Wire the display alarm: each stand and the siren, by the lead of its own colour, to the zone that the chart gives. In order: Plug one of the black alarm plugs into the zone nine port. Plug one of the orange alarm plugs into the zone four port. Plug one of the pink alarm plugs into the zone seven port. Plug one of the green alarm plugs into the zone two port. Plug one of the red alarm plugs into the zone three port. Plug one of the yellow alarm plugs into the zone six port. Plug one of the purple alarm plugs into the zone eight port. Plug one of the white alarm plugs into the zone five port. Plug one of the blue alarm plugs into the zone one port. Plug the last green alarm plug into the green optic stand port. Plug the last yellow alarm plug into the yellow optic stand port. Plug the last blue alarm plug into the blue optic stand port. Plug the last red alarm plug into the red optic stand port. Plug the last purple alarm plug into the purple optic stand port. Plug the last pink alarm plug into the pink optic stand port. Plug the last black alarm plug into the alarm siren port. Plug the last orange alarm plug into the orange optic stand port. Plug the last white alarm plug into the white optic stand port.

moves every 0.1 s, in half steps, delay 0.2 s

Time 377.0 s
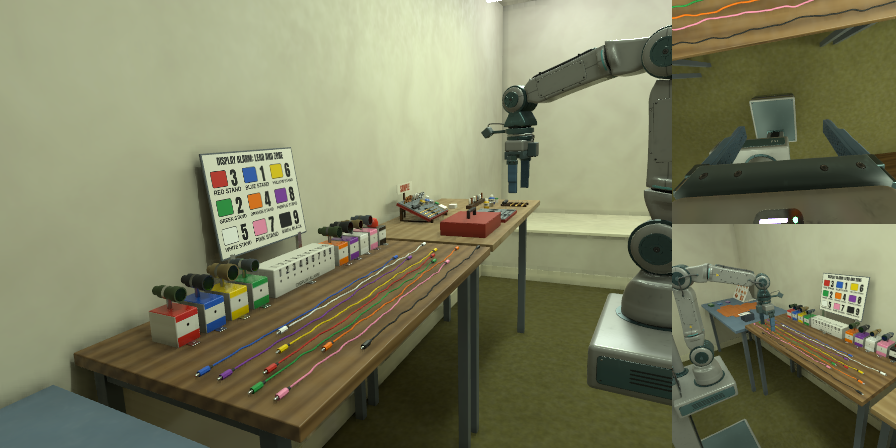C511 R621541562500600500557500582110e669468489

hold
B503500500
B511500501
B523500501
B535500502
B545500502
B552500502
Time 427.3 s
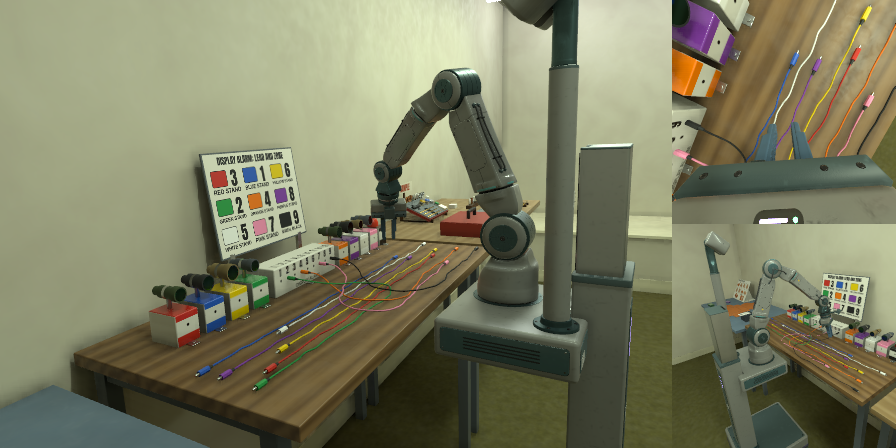C511 R542584630502597525600500494020e577474553

R601506577503540499500
R599512576501536498500
R591524569500532500500
R579542559500526500500
R558550541503518499500
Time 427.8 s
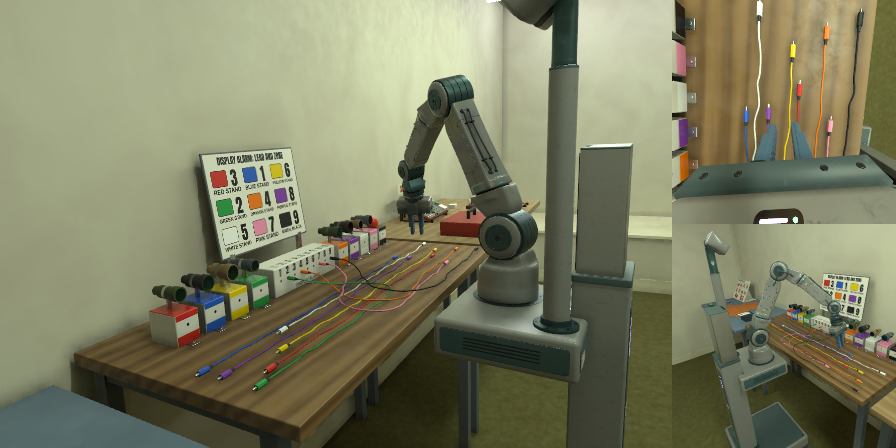C511 R570586651511597523591500458020e577478564

R534542524503508499500
R519528513
R510518508500500500500
R505510504
hold
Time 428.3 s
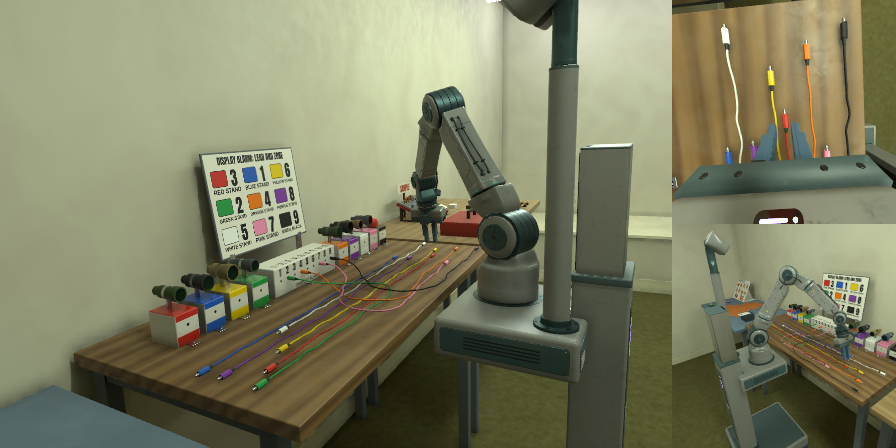C511 R582596659514597522586500448020e575484577

hold
hold
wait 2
R500522500
R500544500
R500552500
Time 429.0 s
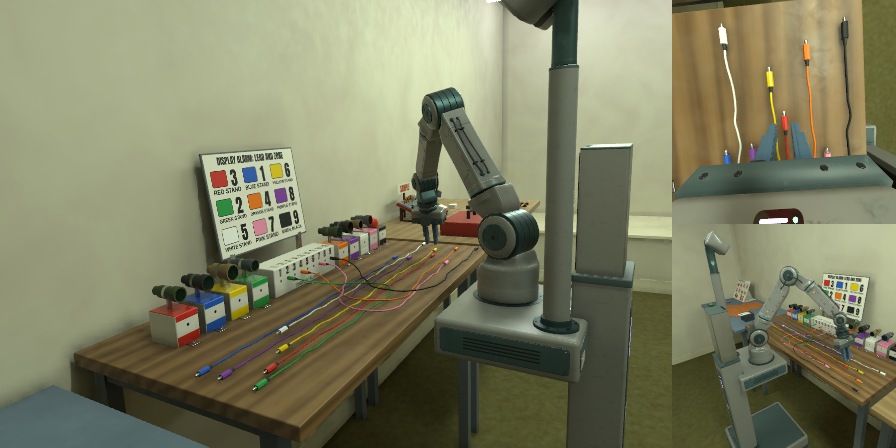C511 R582597659514597522586500448020e575485578

R502546501
R503532499
R500518500
R498508499
hold
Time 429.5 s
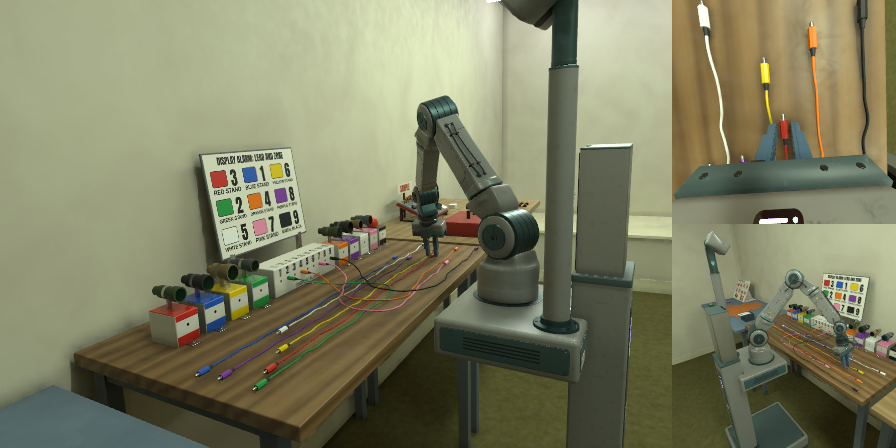C511 R582609659514597522586500448019e572489584

hold
R500504500500500500500
hold
hold
hold
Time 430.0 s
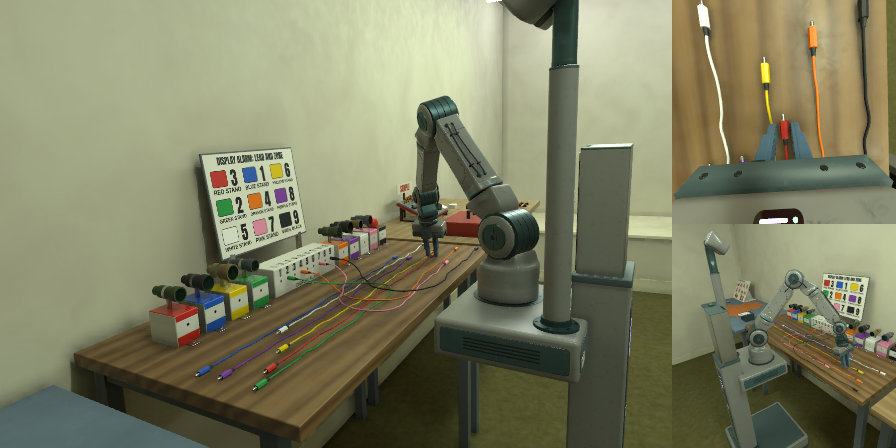C511 R582609659513596523586500448019e572489584

R500504500500500500480
hold
hold
R501504498
R501494498
R501472498
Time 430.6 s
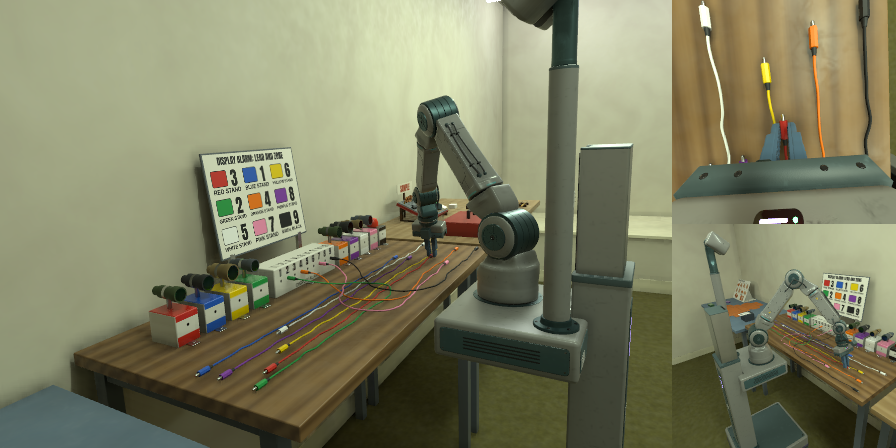C511 R582609659513596523586501448010e573489584

R500440500
R500406500
R494386494498492499500
R481380483498482499500
R458396467500474500500
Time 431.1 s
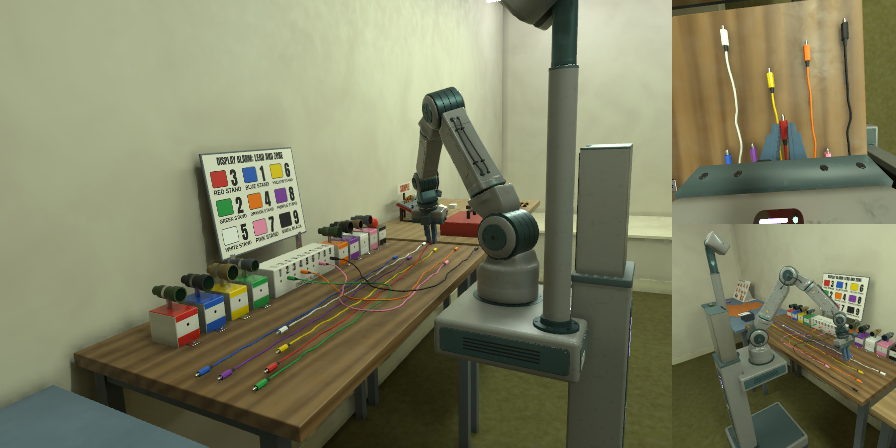C511 R582593659513597523586501449010e575484577

R433424443500468500500
R413456426500464500500
R404484421500462500500
R401502418498458499500
R399508417498456499500
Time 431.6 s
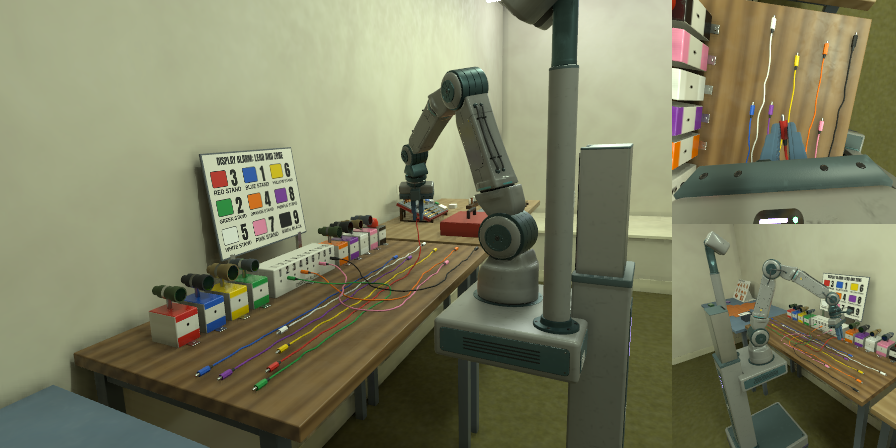C511 R565572645506596526597501475010e584474558

R400510415500456500500
R400510415500454500500
R400508415499454502500
R400508415497452501500
R400508415498452499500
